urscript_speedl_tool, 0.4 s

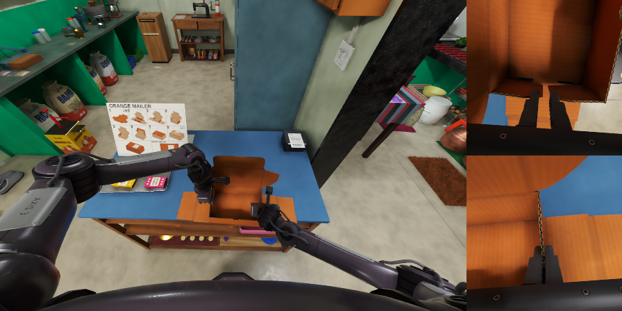R 129 743 324, 4 82 57, 100 0 -6, 2. L -99 700 334, 9 100 0, -6 0 -100, 14. Base. Head 0 50. Camera 1577, 0 77 64, 100 0 0

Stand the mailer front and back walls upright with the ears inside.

speedl(in_tool([0.000, 0.001, 0.001, 0.00, 0.00, 0.00]), a=5) # right
rq_move(255) # right
speedl(in_tool([-0.009, 0.017, -0.073, 0.16, 0.03, -0.29]), a=5) # left
rq_move(126) # left
set_base([0.000, 0.000, 0.000])
set_head([0.00, 0.00])
